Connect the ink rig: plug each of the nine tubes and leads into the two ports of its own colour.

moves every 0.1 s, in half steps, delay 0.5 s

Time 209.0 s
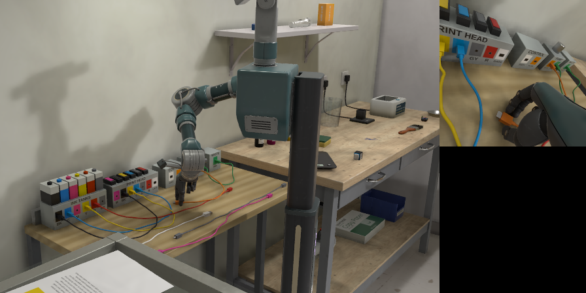C517 R467682684490599503484495599021t515529624i524565625m506565625r490540566l479539559e470601729

R500504500t500503499i500494500m500499500
Rt501509497i499496498m500497498
Rt502521493i498492497m500492496r500501498l500500498
Rt504531488i497488495m500487494r500500497l501500497
Rt504532486i498486494m499487493r500500497
R502500500m499486493r500500497l501501497
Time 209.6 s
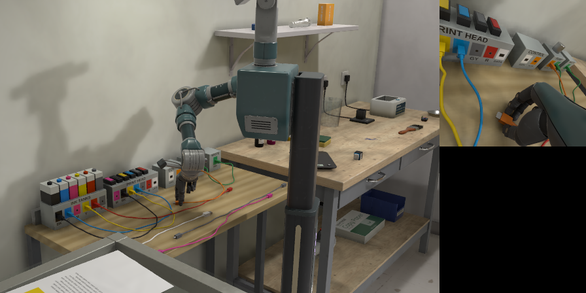C517 R467682683490599503484495599012t515532625i524559626m506558626r490540566l479539559e470601729

R502490500t505530487r500500497
R504476502500502502500t505529487r500500497l500500498
R507458512502512502500t504526489i496487495m498487494r500500497l500500498
R510446525502522500500t504522492i497490496m498490495l500500498e498462524
R517446543502538498500r500501497l500501498e499446534
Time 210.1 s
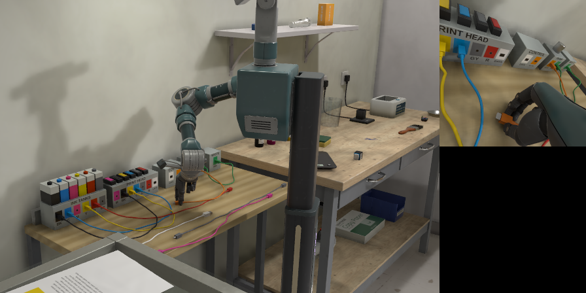C517 R467682683490599503484495599008t514535624i524558625m506557625r490540563l479539557e470601729

R522452558502550498500t504525490i497488495m499488494l500501498e503438542
R525470566502558498500t504527489i497486495m499487494e505432542
R525488570504560498500t505529487i496484494m500487494r499501499l500501499e509434541
R523496572504560498500e524458554
R523500572502560498500t505529487m499487493r499502499e539482565
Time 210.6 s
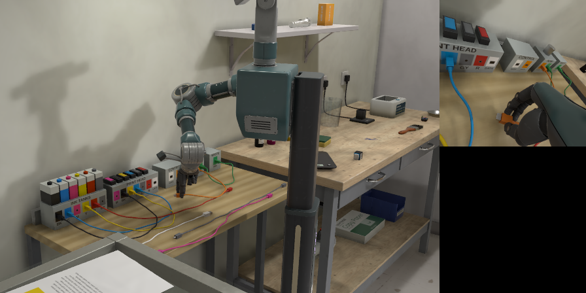C517 R468672688490599505495495600007t513536624i525559625m506557625r490540559l479540553e470594734

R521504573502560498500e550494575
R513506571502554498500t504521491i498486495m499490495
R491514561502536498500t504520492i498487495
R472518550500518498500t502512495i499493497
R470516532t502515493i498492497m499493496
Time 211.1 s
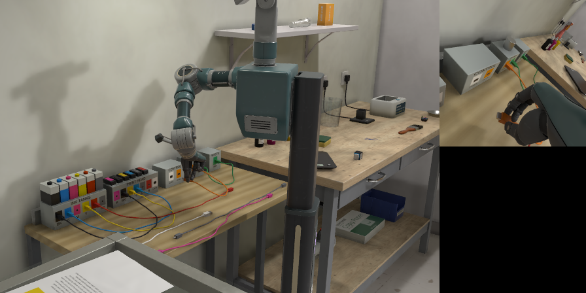C517 R475667709496599511552492585005t513537624i524560626m507556625r490542556l478542551e475581748

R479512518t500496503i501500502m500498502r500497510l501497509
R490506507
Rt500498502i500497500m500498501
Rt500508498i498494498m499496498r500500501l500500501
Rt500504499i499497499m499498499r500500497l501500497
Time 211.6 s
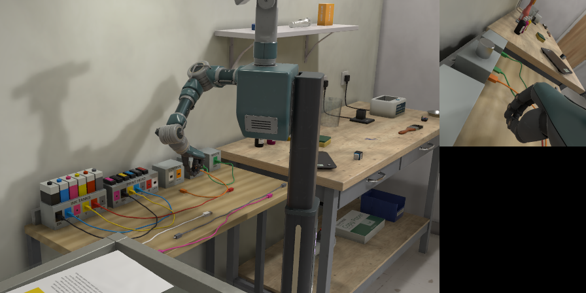C517 R473670724501599512574491566000t515546621i523553624m507552623r490543556l478542551e484581759

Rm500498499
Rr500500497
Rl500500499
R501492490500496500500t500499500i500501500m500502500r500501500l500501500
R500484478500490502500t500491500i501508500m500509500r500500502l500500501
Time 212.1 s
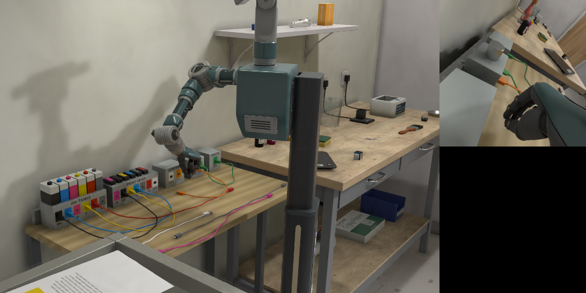C517 R471672726501599512574491567000t515544624i523552625m506551625r490540565l479539559e484581759

R497480462500482502500t499485500i501511500m500514500l500500503
R494480448500474502500t499486500i500512500m500513500r500500502l500500502
R493490432498464504500r500500502l500500502
R492502422498458504500r500500502
R495522434498464504500
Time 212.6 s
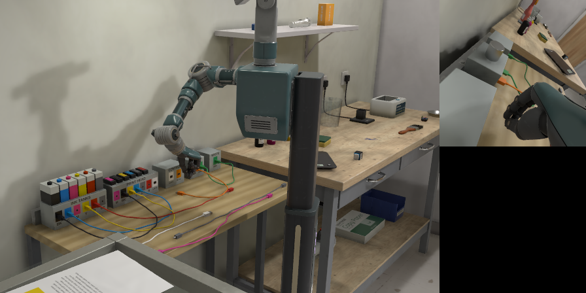C517 R471671725501599512572491568000t516542624i524553625m506552625r490540562l479539557e483580758

R497536454498474502500
R500538478498484502500
R501528492
R502516498500498500500
hold
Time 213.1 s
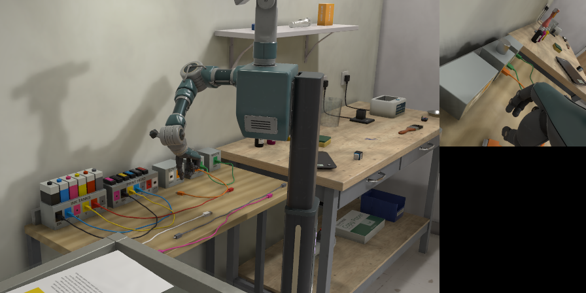C517 R469668709494599510549494587024t515527624i524566625m506567625r490540566l478539560e474582745

hold
hold
R496506500500502500500t500501500i500499500m500499500
R492516503t501507499i499496499m500496499r500500499l500500499
R494520500t501502500i500499500m500499500r500501500l501500500
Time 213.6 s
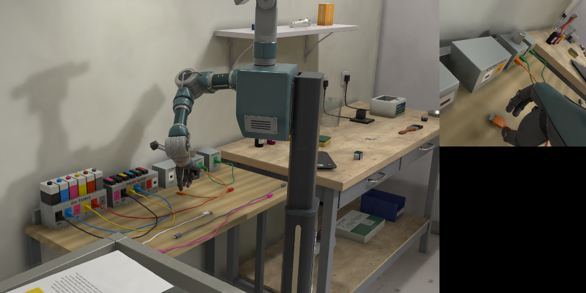C517 R468676705493599509540495591025t515527624i524566625m506567625r490540566l478539560e472586742

R498520498t501508498i499496499m500496499r500501498l501501498
R500518498t500498501i500501501m500501501r500500501l501500500
R502514498l500500501
R502508498t499495501
hold
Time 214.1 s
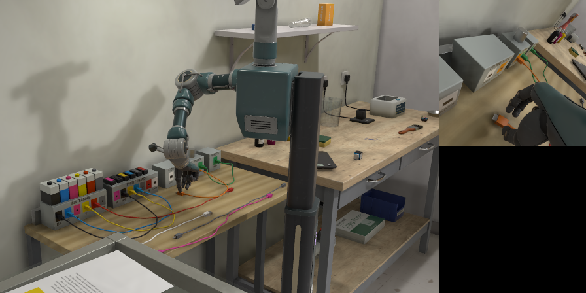C517 R467679705493599509541495591018t515531624i523564625m506564625r490540565l479539559e472588742

hold
Rt500504501i500493500m500495500
hold
Rt500505500i500493499m500494500
Rt500507499i500493499m500494499
Rt500502499i500498499m500494499
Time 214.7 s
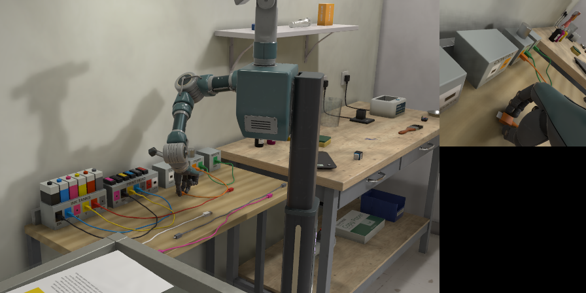C517 R467682705493599509541495591020t515529624i523565626m506565625r490540566l479539560e472590741

Rt501509498i499496499m500497499r500500499l500500499
Rt502520493i498492496m499494496r500500497l500500498
Rt503531488i497487495m499489494l501500497
R502496498t504532486i497485494m499488493r500500497
R502484498t504530487m499488494r500500497l501501497
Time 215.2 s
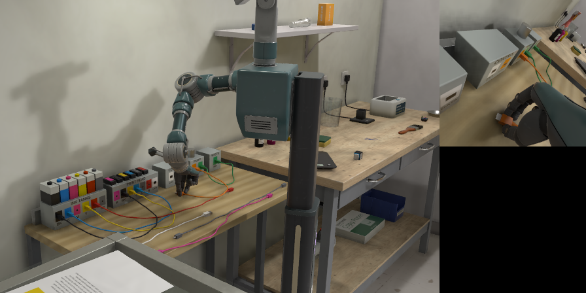C517 R467682705493599509541495591012t515531625i524558626m507558626r490540566l479539560e472589741

R502474498t504525490i498485494m499488494r500500497
R502470498t504519493i498487495m500490495r500500497l500500498
R502476498t504521493r500500497l500500498
Rt503521492l500500498
Rm499490496r500501497l500501498
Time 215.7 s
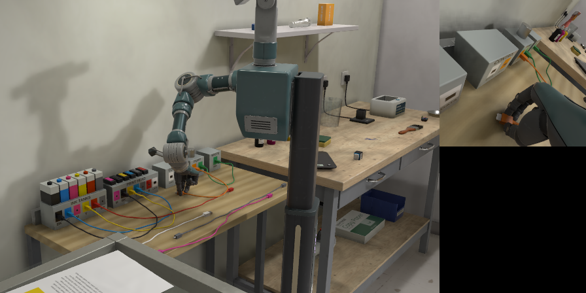C517 R467680705493599509541495591008t514535624i523558626m506558625r490540562l479539556e472589741

hold
hold
R504488500500502500500r500501499l500501499
R504476506500506500500
R509462519502516500500
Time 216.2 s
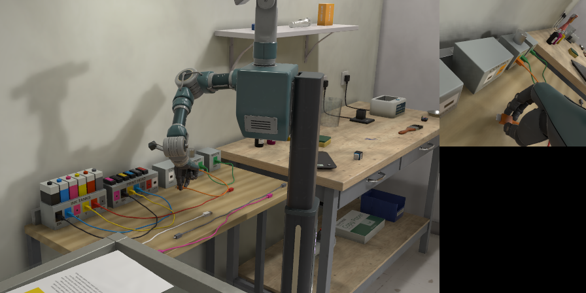C517 R467676705493599509541495591008t514535624i524558626m507558625r490540558l479540553e472586742

R517454535502526498500r499502499
R526466554504538496500
R531488568504546496500
R521508565502542496500
R504518552502528498500e526498530
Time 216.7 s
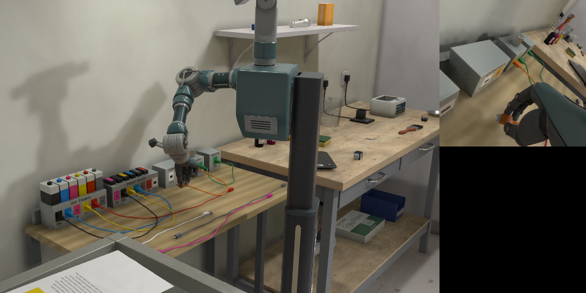C517 R468671707494599510546494589008t514535624i524558626m506558625r490542556l478541551e474583745

R490520531502514498500e511504511
R487514515e504506504
R492508505
hold
hold
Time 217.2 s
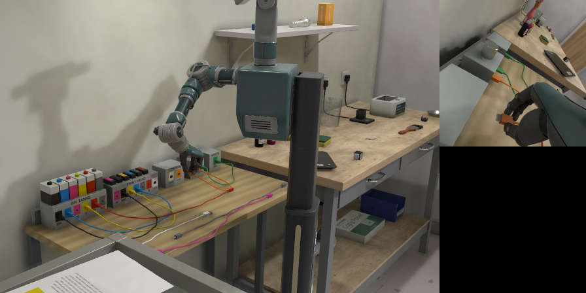C517 R473669724501599512573491568008t514535624i524558626m506558625r490543556l478542551e484580759

hold
R496502500500504500500
R490502505500510500500
R488504507500512500500
R488504507498512498500
R488502507
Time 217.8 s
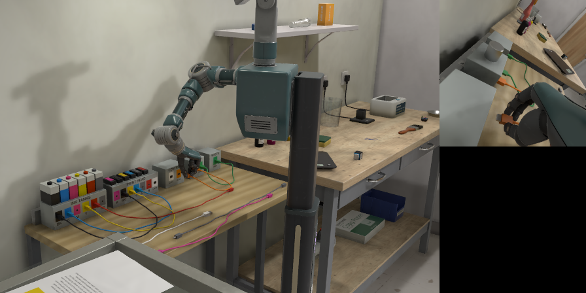C517 R471671726502599513574490566008t514535624i524558626m506558625r490543556l478542551e484581759

R488500507500502500500
R490498507
R492498505
R492498505
R492498505
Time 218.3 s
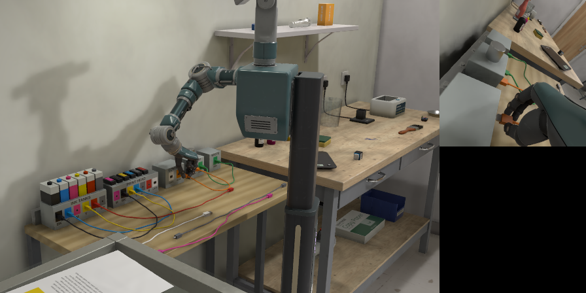C517 R468672728503599511579490560008t514535624i524558626m506558625r490543556l478542551e485582759

R494498502
Rt504524491i497486495m499488495
Rt505527489i497485494m499487494
R496500500t506530487i496483493m499486492
Rm500485492
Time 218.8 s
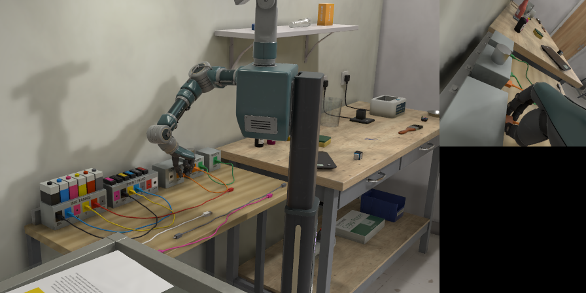C517 R466672730504599511580490560008t513535624i524558626m506558625r490543556l478542551e485582759

R492498501t506529487
R488498503
R484498503
R480498503
R478496506
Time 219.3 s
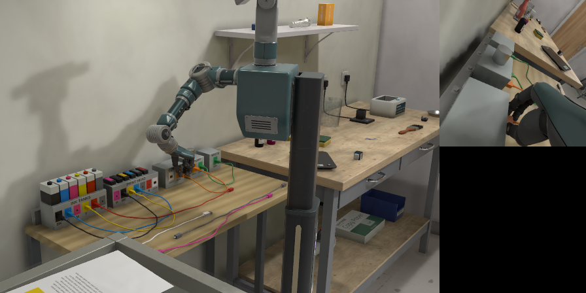C517 R466672730504599511580490560007t512536624i524558626m505558625r490543556l478542551e485582759

R478496506
hold
hold
hold
R478498506t507538478i495476489m497478488
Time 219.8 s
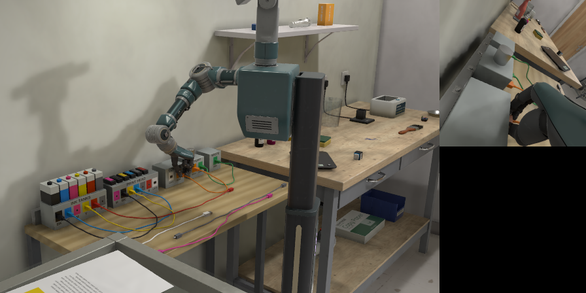C517 R465673731505599511580489559007t513537624i524559626m508559626r490543556l478542551e484582759

R477498508t508541476i495475488m497477487
R475498508i494474488
R473500508
hold
hold
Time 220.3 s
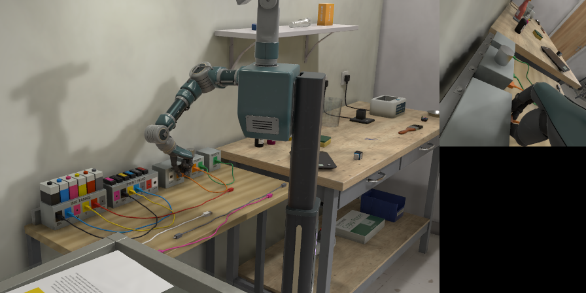C517 R465673730506599511580489559007t513537624i524559626m507559626r490543556l478542551e484582759

R490500503
R502498496
R504498496
R502498496t509541476m498476487
hold
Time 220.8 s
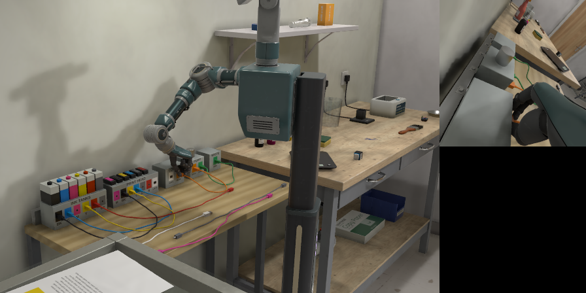C517 R464672731506599511580489559006t512539623i525559626m506560626r490543556l478542551e484582758

R500498496
hold
hold
Rt507538478i494476489m498478488r500500501
Rt504521491i496487494m499489494l500500502
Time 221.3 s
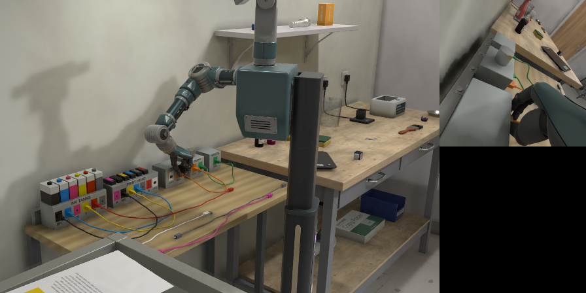C517 R465672730504599512580490560006t513538624i525559626m507559626r490543556l478542551e484582759

Rt502500499i499500498m500501498r500498505l501498504
Rt502492501i500505499m500505500r500497509l501498507
Rt502492501m500505500
Rt502493501i499504500m500505501l500499504
Rt500498500i500501500m500502500r500500502
hold
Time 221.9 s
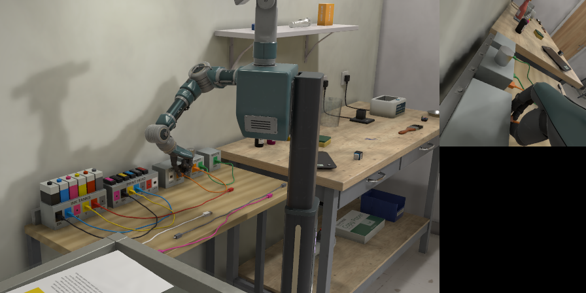C517 R465672730504599512580490560008t513536624i524560626m506559625r490542558l478541553e484582759

R502496498m500499500
R504492496i500499500
R511484491500502500500
R525476482500508500500
R540474477500520502500
R555484478502534502500
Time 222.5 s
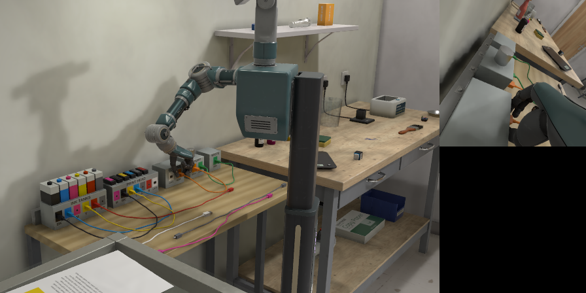C517 R465672730503599512580490560020t515529624i524564625m506565625r490540566l478539560e484582759

R565492481500548502500
R569496481500556502500e543504537
R573496481500560502500e547502537
R575496480500562500500
R575496480500562500500
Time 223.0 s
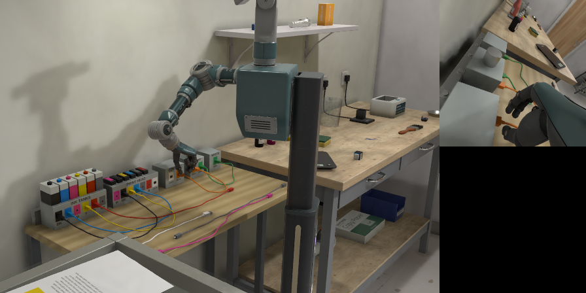C517 R471667727503599511585491551020t515529624i524564625m506564625r490540566l478539560e488580763

R573496481502562502500
R573496481502560502500
R573496481502560502500
R565498481500554500500
R551500486500544500500
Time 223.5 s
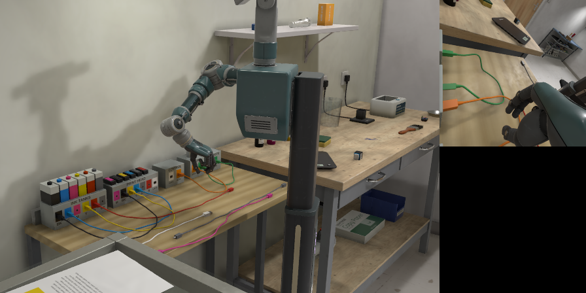C517 R490666722507599509600493501020t515529624i524564625m506564625r490540566l478539560e502582773

R531502490500534500500
R516506495502524500500
R506506498502514500500
hold
hold
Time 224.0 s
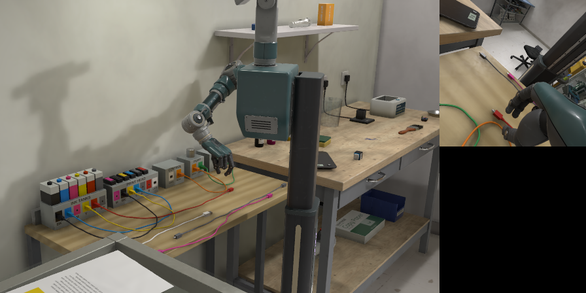C517 R509666718510599507586495450020t515529624i524564625m506564625r490540566l478539560e523583782

hold
R502508496500498500500i500501500
R501520492500496500500
R503532490500496500500e477508494
R503538488500496500500e477516492
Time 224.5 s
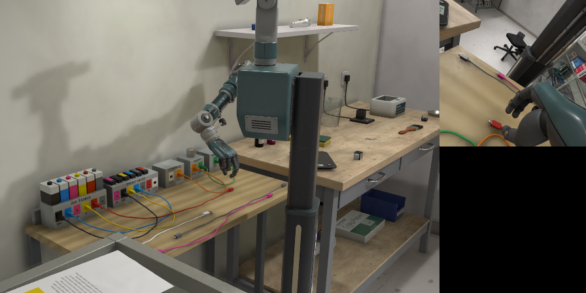C517 R512667717511599506577496437020t515529624i524564625m506564625r490540566l478539560e527583783

R501532490500494502500e483516493
R501522492e490512495
hold
R502502498
hold
hold
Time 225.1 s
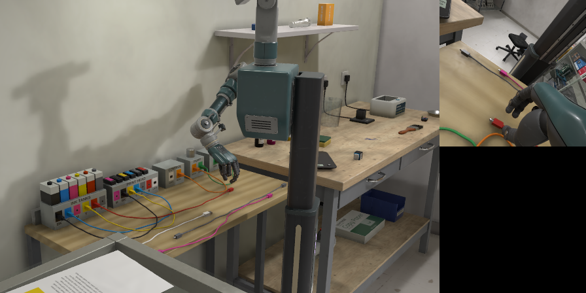C517 R512674715511599506579495439020t515529624i524565625m506564625r490540566l478539560e522586781

R504508502t500502500i500498500m500498500
R506518506t500505499i500498499m500497499r500500499
R506522504t500501500i500498500m500499500r500501500
R504518500
R504510496500498500500
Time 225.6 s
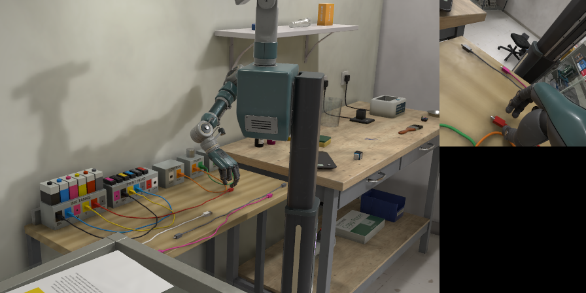C517 R512676715510599506580496440020t515529624i524565625m506564625r490540566l478539560e521587781

R504504496
R508500493
R509500491r500499500
R508506493
R504512496
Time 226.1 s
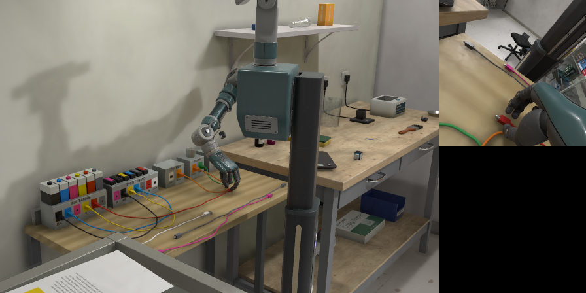C517 R513680716510599506580496440016t515531624i524562625m506562625r490541566l478539560e521589781

hold
R500502498
hold
Rt500501500
Rt500503500i500497500m500497500
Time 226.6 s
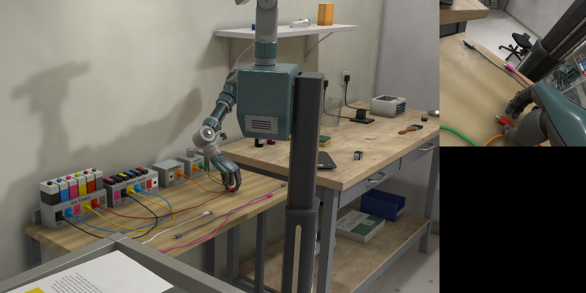C517 R514681715510599506581496441017t515531624i524562625m506562625r490540566l478539560e521590780

R500502500t500505500i500495500m500495500
R498502500i500495500
Rt500506500i500495500m500495500
R500502500t500506500i500498500m500495500
Rt500501500i500500499m500495500
R500504500t500508497i499495498m500497498
Rt502519493i498490497m499493496r500501498l501501498
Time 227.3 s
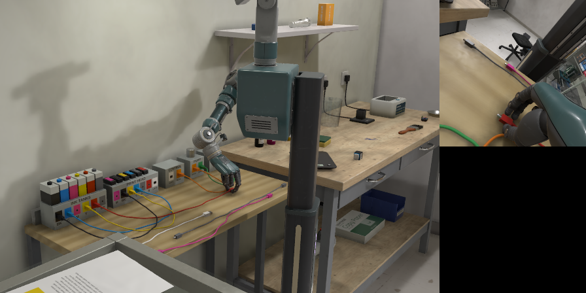C517 R514682715510599506581496441011t515533625i524558626m506559625r490540566l478539560e521590780

R500502500t503530487i497486495m499488493r500500497
R502492498t504531486i497485494m499487493r500500497l501501497
R500480496t504529487m499486493r500500497
R495462482500494500500t503521492i497488496m498490495r500500497l501500498
R487450465500484500500i497489496r500500497l500500498
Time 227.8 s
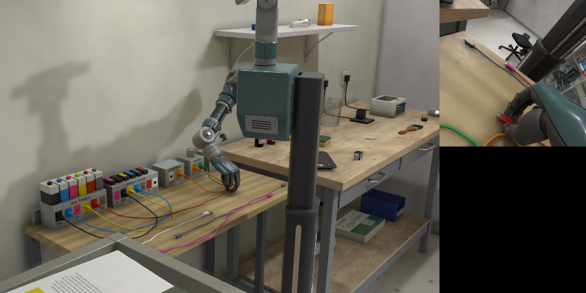C517 R514682715510599506581496441007t515535625i524556625m507556625r490540566l478539559e521590780

R473446440500472500500m499490495r500500497l500500498e422492472
R464448416500462498500t503522492l500500498e382496447
R455454403500454498500r500501497l500501498
R448462400498450500500t503523491i497488495m499489495l500501498
R437472406498448500500t504526489i497486494m498487494l500501498
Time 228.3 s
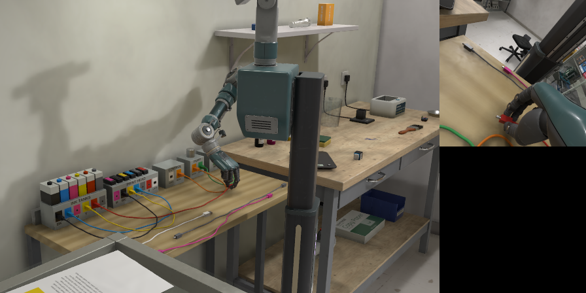C517 R512675712509599506584496445005t514536624i524556626m505556625r490540561l479540555e518588780

R424478417498448500500t504529487i496485494m498486493r500501499
R411484430498450500500t505530486i496484493m499485492l500501499
R401488441498450500500t504527488i497486494m500487493r500501499
R397494458500448502500t505529487i497485493r500501499
R396502476500446502500t505530486i496484493m500486492
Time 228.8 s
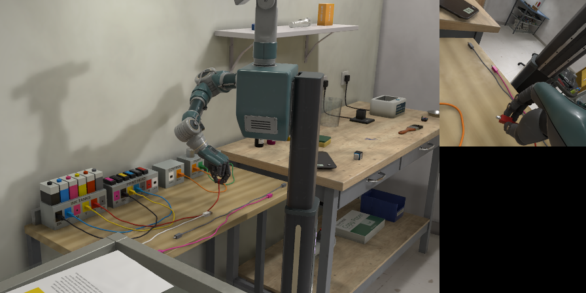C517 R499664689506599509599495485004t514536624i524555626m506556625r490541557l478541552e484588758

R402512509500444502500r499501499
R411524541500446502500
R423532564500452502500
R433534573500462502500
R443532566500476502500
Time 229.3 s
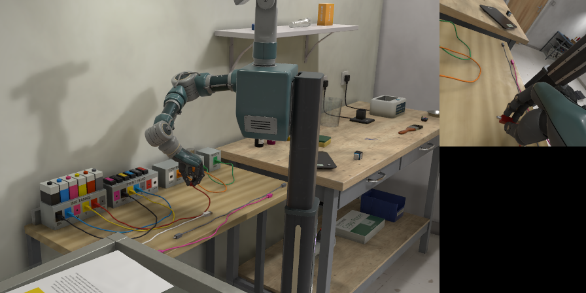C517 R471661676502599510594494533004t514537624i524555625m506556625r490542556l478542551e467587731

R454526552500488502500
R468518532
R481512519t505527489i496487495m496486494
R492506507t504522492i496490496m496489495
Rm496488495
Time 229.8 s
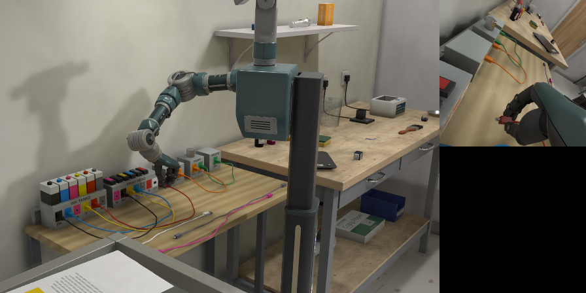C517 R451669690499600510575494566004t513537624i525554625m510557625r489543556l478542551e466586729

Ri496489495
hold
hold
R496500502498506498500
R490502507498512496500
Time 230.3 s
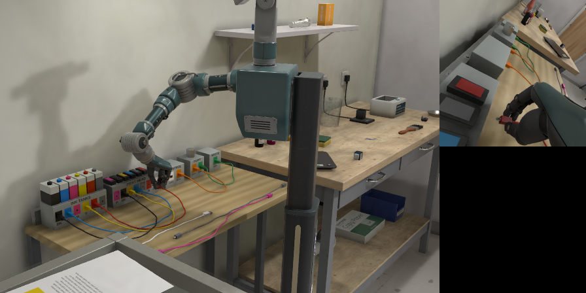C517 R446672695499600510574495567004t513536624i524555626m507557626r489543556l478542551e467586730

R489504511496514496500
R489504509496512496500
R489502509
R489500509
R490498507
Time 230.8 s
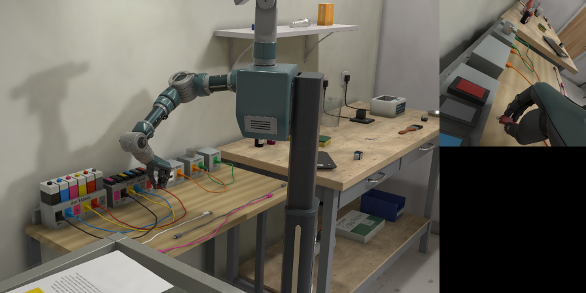C517 R445672696500600509577494564004t513536625i523555625m506556626r489543556l478542551e467587730

R492498505
R492500505
R492500505
Rt505525490i498487495m500488494
Rt505527489i497486495m500486493
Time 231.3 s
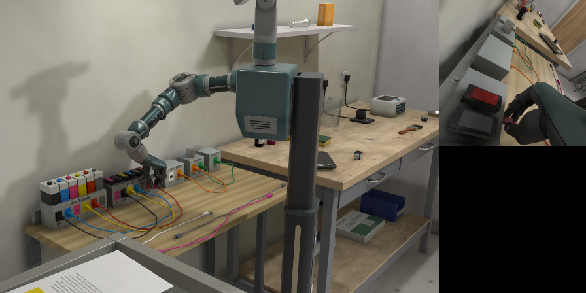C517 R441672699503600506580494560004t513536625i523555625m506556626r489543556l478542551e467588731

Rt506530487i497484494m499485492
Rt506531486i496484493
R496500500m499484492
R494500500
R492500503
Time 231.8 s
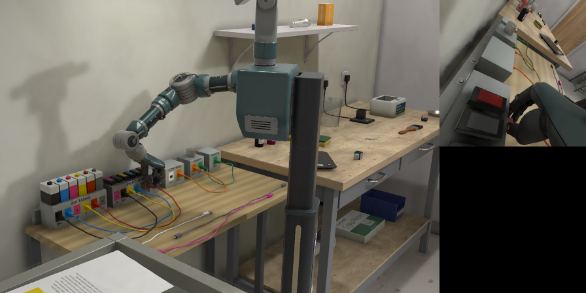C517 R441672699503600506580494560004t513537624i524555626m507556626r489543556l478542551e467588731

R490500505
R486500507
R484500507
R483500509
hold
